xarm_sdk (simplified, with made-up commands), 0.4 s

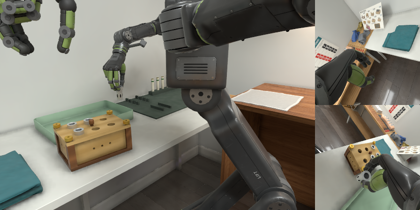R 351 -119 968, -1 -1 -100, 11 99 -1, 27, tips 15 24 124, 24 66 125, 6 67 125, -10 43 56, -22 41 51. L 203 480 1178, 1 0 -100, -94 -34 -1, 34, tips 15 -22 125, 24 -71 125, 6 -71 125, -10 -40 66, -21 -39 59. Base. Camera -26 768 1192, 22 -92 -31, -97 -22 -3
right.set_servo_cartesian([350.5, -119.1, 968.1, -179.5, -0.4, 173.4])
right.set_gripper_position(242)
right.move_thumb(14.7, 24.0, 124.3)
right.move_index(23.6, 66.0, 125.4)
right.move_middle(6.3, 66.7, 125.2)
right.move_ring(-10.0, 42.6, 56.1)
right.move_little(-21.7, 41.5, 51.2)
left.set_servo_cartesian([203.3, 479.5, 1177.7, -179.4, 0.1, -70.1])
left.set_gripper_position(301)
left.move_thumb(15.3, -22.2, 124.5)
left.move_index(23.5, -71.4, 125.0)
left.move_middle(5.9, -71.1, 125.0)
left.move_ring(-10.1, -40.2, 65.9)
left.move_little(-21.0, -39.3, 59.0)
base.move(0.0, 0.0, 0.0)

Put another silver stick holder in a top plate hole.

right.set_servo_cartesian([359.2, -21.3, 968.9, -180.1, -0.1, 180.0])
right.set_gripper_position(113)
right.move_thumb(16.2, 36.5, 121.6)
right.move_index(22.7, 59.5, 124.3)
right.move_middle(6.2, 61.2, 123.3)
right.move_ring(-10.1, 42.8, 55.7)
right.move_little(-21.1, 40.6, 51.5)
left.set_servo_cartesian([203.9, 480.0, 1177.2, -179.3, 0.1, -70.1])
left.set_gripper_position(298)
left.move_thumb(15.9, -22.7, 124.8)
left.move_index(23.5, -71.6, 125.0)
left.move_middle(5.7, -71.4, 124.6)
left.move_ring(-10.2, -40.4, 65.6)
left.move_little(-21.3, -39.3, 58.7)
base.move(-0.1, 0.0, 0.0)
